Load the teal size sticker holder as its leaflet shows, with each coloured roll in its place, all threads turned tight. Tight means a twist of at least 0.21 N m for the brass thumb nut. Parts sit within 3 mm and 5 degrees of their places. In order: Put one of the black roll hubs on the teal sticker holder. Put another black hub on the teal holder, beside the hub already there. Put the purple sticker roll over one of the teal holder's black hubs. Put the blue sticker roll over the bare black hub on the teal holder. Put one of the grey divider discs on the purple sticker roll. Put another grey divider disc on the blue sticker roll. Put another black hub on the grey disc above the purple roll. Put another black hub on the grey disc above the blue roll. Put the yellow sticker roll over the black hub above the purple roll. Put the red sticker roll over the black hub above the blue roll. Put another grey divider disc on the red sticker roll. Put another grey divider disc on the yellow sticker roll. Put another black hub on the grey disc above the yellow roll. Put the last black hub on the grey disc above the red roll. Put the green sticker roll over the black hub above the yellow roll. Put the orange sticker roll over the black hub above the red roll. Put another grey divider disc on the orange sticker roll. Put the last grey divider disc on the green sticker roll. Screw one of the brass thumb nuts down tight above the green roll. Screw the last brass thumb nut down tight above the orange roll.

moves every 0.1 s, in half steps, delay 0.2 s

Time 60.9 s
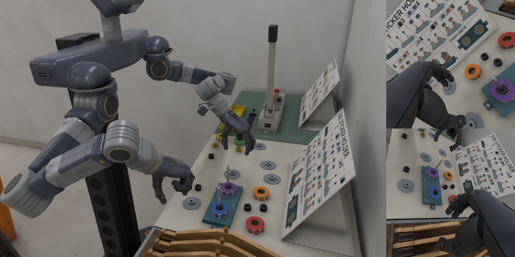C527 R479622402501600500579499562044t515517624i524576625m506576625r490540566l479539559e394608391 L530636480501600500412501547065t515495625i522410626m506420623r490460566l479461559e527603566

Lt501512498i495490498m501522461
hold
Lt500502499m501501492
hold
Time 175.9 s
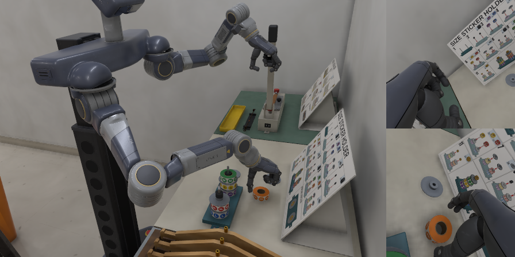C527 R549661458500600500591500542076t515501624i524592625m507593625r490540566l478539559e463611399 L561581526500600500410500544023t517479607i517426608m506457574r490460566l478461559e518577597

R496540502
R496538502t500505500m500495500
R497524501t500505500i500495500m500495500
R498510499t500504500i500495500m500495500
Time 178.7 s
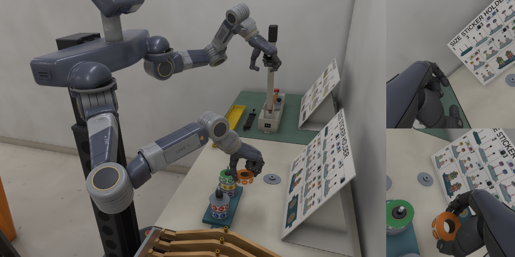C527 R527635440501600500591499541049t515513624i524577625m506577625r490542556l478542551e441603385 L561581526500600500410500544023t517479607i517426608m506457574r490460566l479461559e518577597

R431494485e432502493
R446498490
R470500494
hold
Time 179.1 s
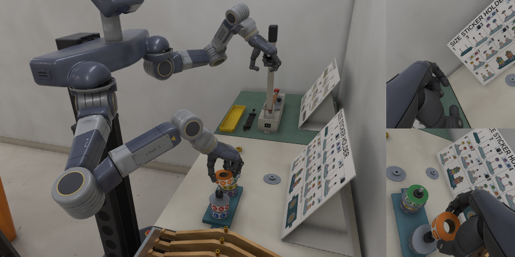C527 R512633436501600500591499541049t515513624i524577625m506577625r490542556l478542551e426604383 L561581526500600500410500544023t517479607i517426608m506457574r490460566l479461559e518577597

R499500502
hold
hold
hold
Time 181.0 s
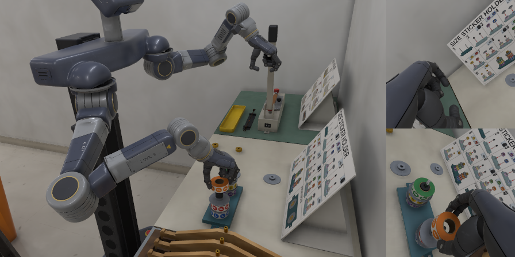C527 R512640436500600500591500542049t515513624i524577625m506577625r490542556l478542551e423608385 L561581526500600500410500544023t517479607i517426608m506457574r490460566l479461559e518577597

R497514501
R497514501
R499524502
R499532502e495510504
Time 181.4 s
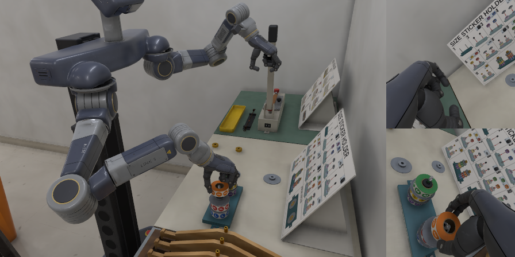C527 R511644436500600500591500541049t515513624i524577625m506577625r490542556l478542551e422610386 L561581526500600500410500544023t517479607i517426608m506457574r490460566l478461559e518577597

R497526501
R498516499
hold
hold
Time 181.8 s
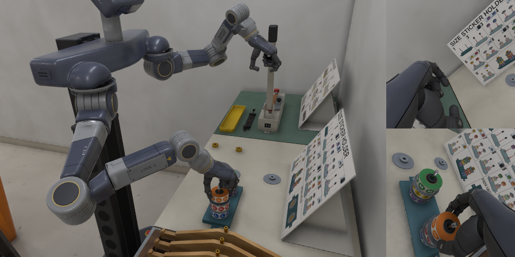C527 R511650436500600500591500542049t515513624i524577625m506577625r490542556l478542551e421612387 L561581526500600500410500544023t517479607i517426608m506457574r490460566l479461559e519577597

hold
Rt500512499i499494499m500495499 L488522489500504500500
Rt500503500i500499500m500499500 L476548479500506500500
R499496502t500499500i500501500m500501500 L466570468
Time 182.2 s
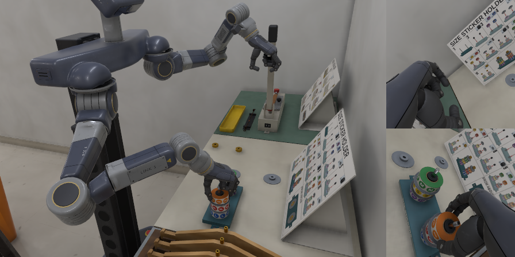C527 R511650435500600500591500542049t515513624i524577625m506577625r490542556l478542551e421612387 L561582526500600500410500544023t517479607i517426608m506457574r490460566l478461559e518579597

R497494501t500498500i500503500m500502500 L462586463500502500500e494550501
Rt500497500i500504500m500504500 L458592459500504500500
R497494501t500495500i500507500m500506500r500500501l500500501 L456592461500506500500
R499478502t500495500i500507500m500507500r500500503l500499504 L456592461500512500500
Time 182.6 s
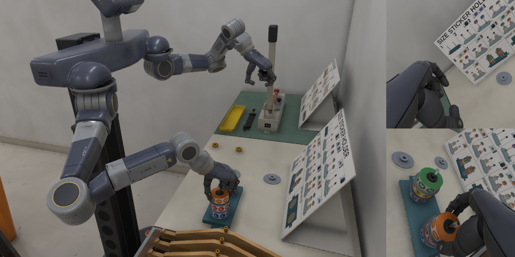C527 R511650436500600500591500542053t515511625i524579625m506579625r490542556l478542551e421612387 L554599518500600500412500547023t517479607i517426608m506457574r490460566l478461559e518589596

R499462502t500497500r500499504l500499503 L456594461498520499500e481560497
R497442501r500498507l501498505 L456594461498528499500e474560502
R495432497500498500500l500500503 L455594463499534502500e471560500
R485450480500494500500t500501500r500500504l500500503 L457594464500534500500e469558499
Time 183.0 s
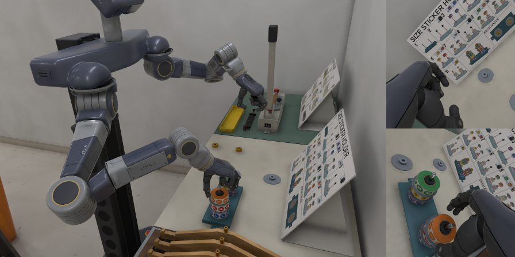C527 R511644436500600500591500541065t515506625i524586625m506586625r490542559l478541554e423608385 L545619509500600500418500557023t517479607i517426608m506457574r490460566l479461559e514603595

R472474459500490500500r500500502l500500502 L457594464500532500500e469554499
R458484438500490500500r500500502 L457594464500530500500e469550496
R449482425500488500500 L457594466498528499500e467546495
R447482421500488500500l500500501 L461590469498526499500e473540494
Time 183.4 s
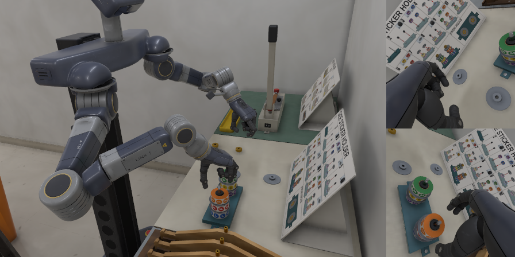C527 R507634429500600500589500546065t515507625i524587625m506587625r490541565l478540558e415604384 L536640500500600500435499576023t517479607i517426608m506457574r490460566l479461559e507614594

R448482419500490500500 L466584472500522500500e480532491
R449486418499494502500 L475570480500520500500e484522494
R448488419499496502500l501499501 L483554489498516499500e488512499
R451488426500496500500 L493530496498508499500e494506501
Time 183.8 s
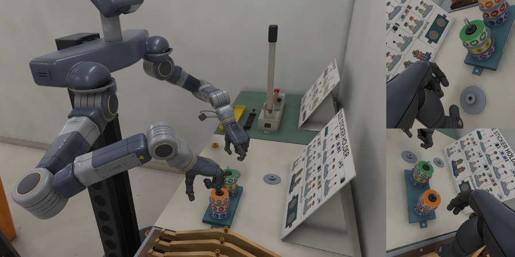C527 R497631411501600500585499553065t515507625i524587625m506587625r490540566l478540559e402603386 L529660493500600500450500587023t517479607i517426608m506457574r490460566l479461559e502621592

R457490432500496500500 Le498502499
R465492445499496502500
R474492460 L499498502499500502500
R485494480
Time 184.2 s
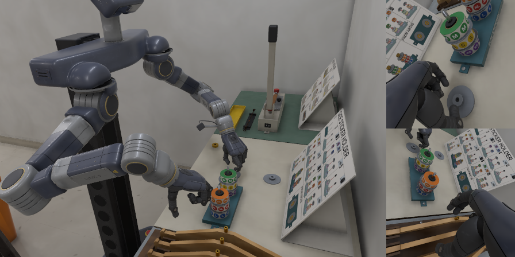C527 R487629395501600500583499555065t515507625i524587625m506587625r490540566l479539560e395602388 L527665492500600500455500589023t517479607i517426608m506457574r490460566l479461559e502622593

hold
hold
R499500502
hold
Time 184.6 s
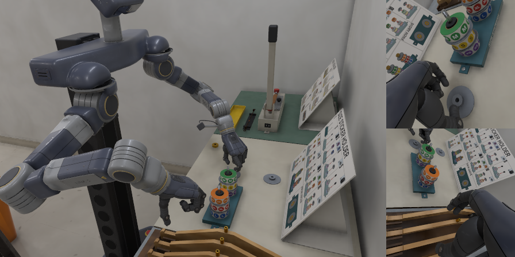C527 R484628391500600500583500556065t515507625i524587625m506587625r490540566l479539560e394602389 L527665492500600499455500589023t517479607i517426608m506457574r490460566l479461559e502622593

hold
R501498503 L501498503
hold
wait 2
L501522506501500498500
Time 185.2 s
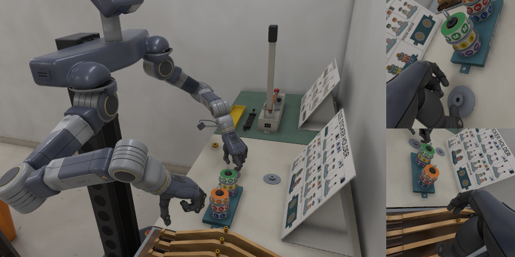C527 R485628391500600500583500556065t515507625i524587625m506587625r490540566l479539560e394602388 L528665492500600499455500589023t517479607i517426608m506457574r490460566l479461559e502622593

L504542508
L503540507
L502526504
L501516503
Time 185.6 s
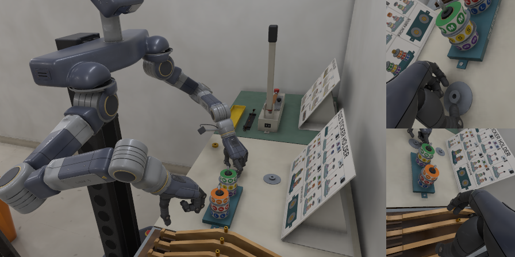C527 R485628391500600500583500556065t515507625i524587625m506587625r490540566l479539560e394602388 L528672493500600500455500589023t517479607i517426608m506457574r490460566l479461559e499624593

L499508502
hold
L499502502
hold
hold
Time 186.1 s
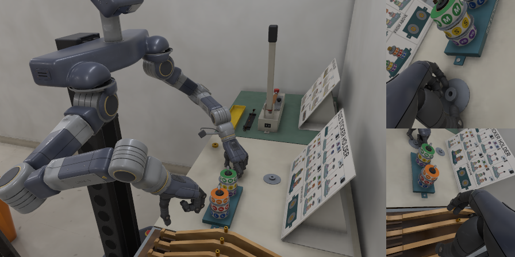C527 R485628391500600500583500556065t515507625i524587625m506587625r490540566l479539560e394602388 L529674493500600500455500589023t517479607i517427607m506457574r490460566l479461559e499625593

Lt500495500i500505501
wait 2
Li500505500
Lt500499500i500505500
Lt500498500
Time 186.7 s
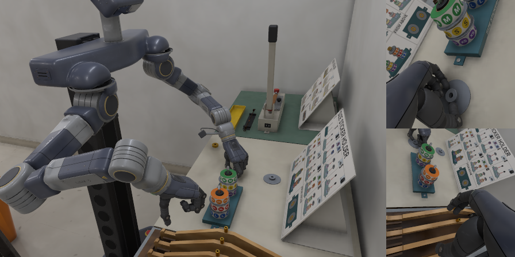C527 R485628391500600500583500556065t515507625i524587625m506587625r490540566l479539560e394602388 L529674493500600500455500589015t517475607i517432607m506457574r490460566l479461559e499625593

Lt501497500i501504501
Lt501496500i501504501
Lt500501500i500504501
Lt500499499i500501499
Lt500496498i500502498m500500498r500500498l500500499
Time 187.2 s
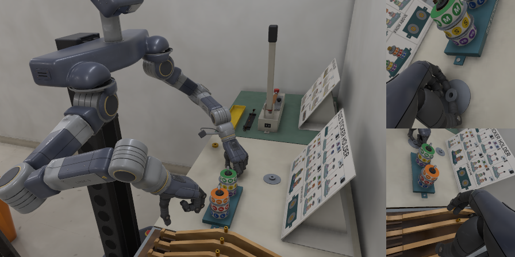C527 R485628391500600500583500556065t515507625i524587625m506587625r490540566l479539560e394602388 L529674493500600500455500589011t517474607i518438608m506457574r490460566l479461559e499625593

Lt501493497i501504497m500500497r500500497l501500497
Lm500500497
Lt500495498i501507498m500500497r500500497
R499500502 Lm500500497r500500497l501499498
Li501507498m500500497l501500498
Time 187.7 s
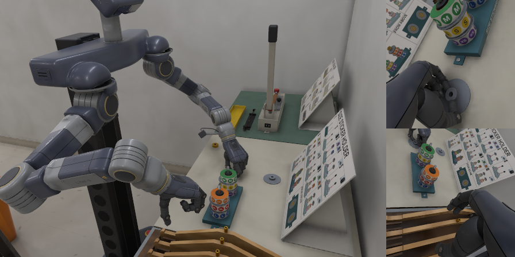C527 R485628391500600500583500556065t515507625i524587625m506587625r490540566l479539560e394602388 L529674493500600500455500589009t518471606i518437607m506456571r490460563l479461557e499625593

Lm500500497r500500497l500500498
L497498501m500500497l500500498
L497488501502500501500m500500497r500500497l500500498
L498474499t500497498i501506498m500500497l500499498
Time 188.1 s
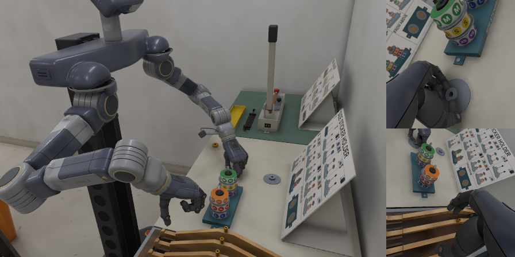C527 R485628391500600500583500556065t515507625i524587625m506587625r490540566l479539560e394602389 L529674493500600500455500589009t518471606i518437608m506456567r491460560l479461554e499625593

L498458499t500499499i501505498m500499498r499499498
R498498503 L498442499i501504498r499498500
L496428495t499500499m500500501l500499501
L492420483m500500502r500499501e544470481
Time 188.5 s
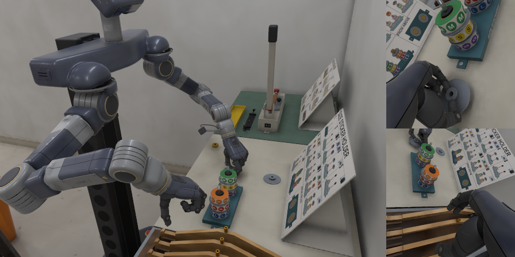C527 R485628391500600500583500556065t515507625i524587625m506587625r490540566l479539560e394602389 L529667493500600501455499589009t518471606i518437608m506456564r490459557l479460552e502622592

L488414468r500500501l500500501e556466463
L484412456e562464448
L480418443m500500501r500500501e563464432
L475430433e561462420
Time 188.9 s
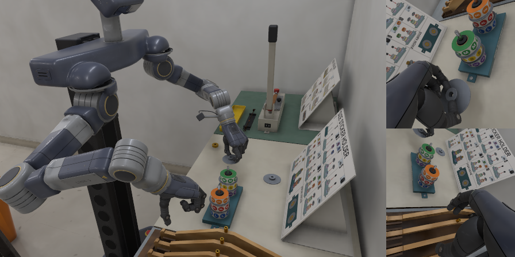C527 R485628391500600500583500556065t515507625i524587625m506587625r490540566l479539560e394602389 L527649488500600501455499589010t517471606i518437607m506456566r490458559l478459553e513615585

L474442424e553464408
L471458415e543468401
L469478409e529476399
L469496407e517484400
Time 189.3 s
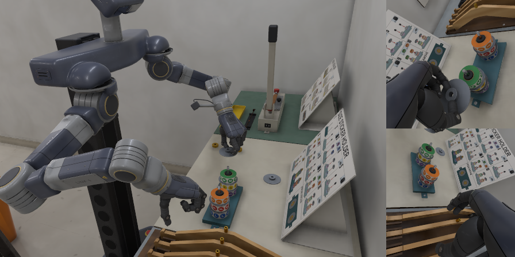C527 R485628391500600500583500556065t515507625i524587625m506587625r490540566l479539560e394602389 L522635472500600501455499589010t517471606i518437607m506456567r490458559l478459553e525607566

L469510407e504492404
L470518412t500497499i500504498e495496410
L473520419498502499500i500505498m500500499r500499499l500500499e490498421
L477520431t501496499i501506498m500500498r500499498l500499499e487500433
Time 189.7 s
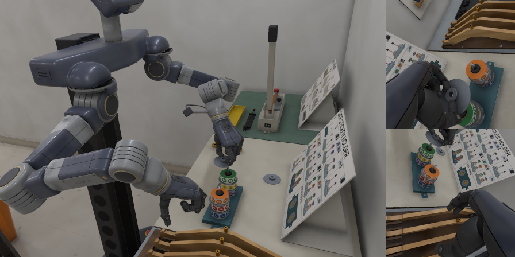C527 R485628391500600500583500556065t515507625i524587625m506587625r490540566l479539560e394602389 L516635451499600501455499589010t517471606i518437607m506456567r490458559l478459553e527604544

L482518444t500496498m500500497l500499498e488500451
L489512466t500495498i501507497r500499498
L496504488m500499498
Lt500497498i501506497
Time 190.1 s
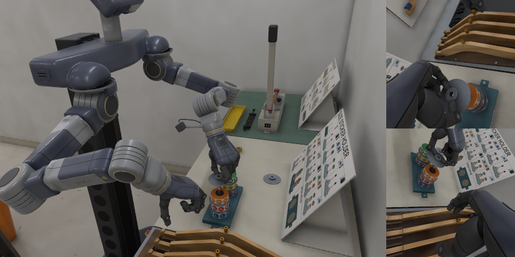C527 R485628390500600500583500556065t515507625i524587625m506587625r490540566l479539560e394602389 L512639436500600501456499590009t517471607i518437608m506456564r490457558l478459552e525604532

Lt500499499i501504498
Lm500501502r500501501l501500501
hold
L498500503m500501503r500501502l501501502
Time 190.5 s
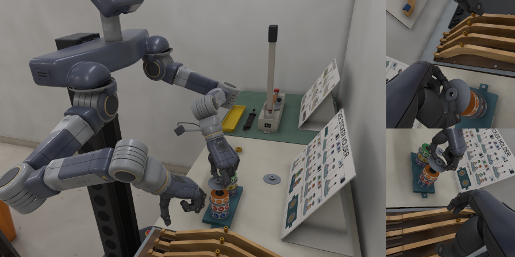C527 R485628391500600500583500556065t515507625i524587625m506587625r490540566l479539560e394602389 L512640435500600501456499590010t517471607i518437608m506455563r490457557l478458551e525604532

L500506507497500501500t500499499
L502512508
L503512507
L502510504
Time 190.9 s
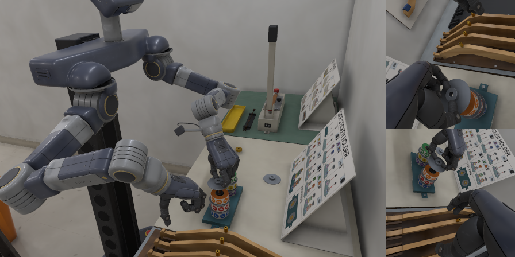C527 R485628391500600500583500556065t515507625i524587625m506587625r490540566l479539560e394602389 L512641435500600500456500590009t517471607i518437608m506456566r490458559l479459553e525606533

L499510502
L498510503
L498514503
L498518503
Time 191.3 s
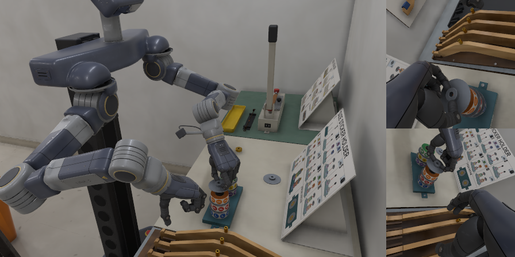C527 R485628391500600500583500556065t515507625i524587625m506587625r490540566l479539560e394602389 L512643436500600500456500590009t517471607i518437608m506456566r490458559l479459553e524607534

L499520502
L499520502
L498514503
hold
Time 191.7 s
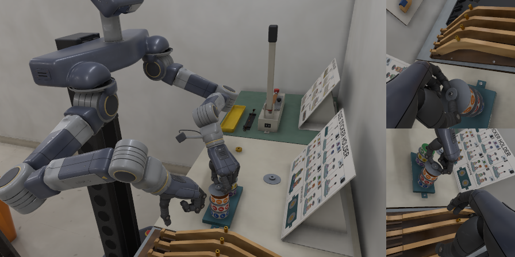C527 R485628391500600500583500556065t515507625i524587625m506587625r490540566l479539560e394602389 L512648436500600500456500590009t517471607i518437608m506456566r490458559l479459553e523609535

hold
L499496502i500503499m500500501
Lt500499500i500501500m500500501
L499494502t500501500i500499500m500500499
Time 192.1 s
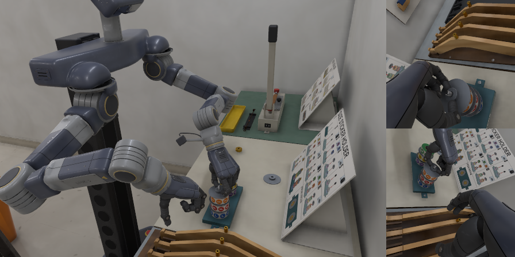C527 R485628391500600500583500556065t515507625i524587625m506587625r490540566l479539560e394602389 L512649436500600500456500590009t517471607i518437608m506456566r490458559l479459553e523610535

Lt500503500i500498500m500500499
L498496503t500504501i500497499
L499494504t500505501i500496500
L501480503t499507501i499492500m500500504r500500502l500501502
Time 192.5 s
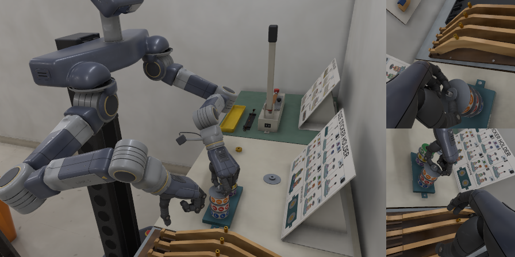C527 R485628391500600500583500556065t515507625i524587625m506587625r490540566l479539560e394602389 L512648436500600500456500590012t517473607i518435608m506456566r490458559l479459553e523609535

L499464502t499505500m500500506l500502503e510476492
L496446502t499503499m500500506
L502440504m500500504r500500502l501501503
L525458517500498500500t500500499m500500503l500500502
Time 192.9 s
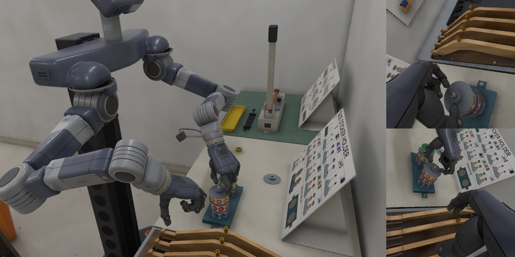C527 R485628391500600500583500556065t515507625i524587625m506587625r490540566l479539560e394602389 L512643436500600500456500590023t516480608i517428608m506456570r490458561l479461555e525605534

L552486530500496500500r500500502
L574502545500496500500r500500502l500500502
L583506551500496500500e510502560
L586512555500494500500e506504562
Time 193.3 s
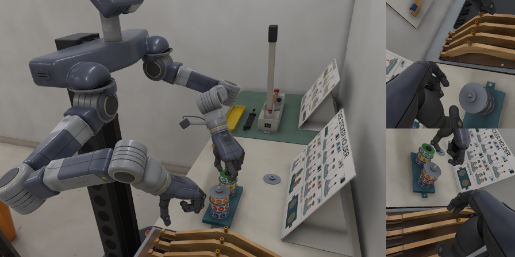C527 R485628391500600500583500556065t515507625i524587625m506587625r490540566l479539560e394602389 L520636440500600500454500589023t516480607i517427608m506456574r490458563l478461558e527604540

L582520558500488500500r500501501l500499501e500512560
L573534559500482500500e494520556
L567542562501478498500e489524553
L563548564501476498500r500501501e484528552
